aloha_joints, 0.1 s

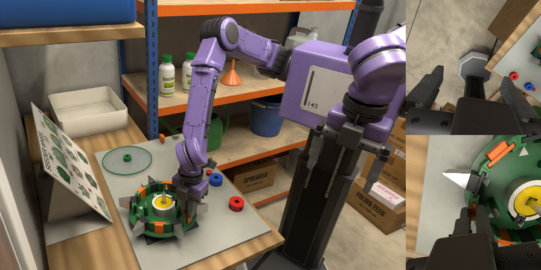R joints 120 13 15 91 -24 -41 31, 530 -224 92, 0 0 -100, 10 -100 0, 13. L joints 156 -2 18 83 20 -88 44, 525 124 422, 0 0 -100, 0 -100 0, 94. Torso joints 828. Base. Camera 1067 184 770, -70 -49 -52, -61 79 7
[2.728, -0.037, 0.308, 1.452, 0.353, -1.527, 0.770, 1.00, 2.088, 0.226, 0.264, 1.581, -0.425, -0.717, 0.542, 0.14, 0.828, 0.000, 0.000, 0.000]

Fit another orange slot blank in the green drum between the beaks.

[2.728, -0.037, 0.307, 1.452, 0.353, -1.527, 0.770, 1.00, 2.088, 0.226, 0.264, 1.581, -0.425, -0.717, 0.542, 0.30, 0.828, 0.000, 0.000, 0.000]
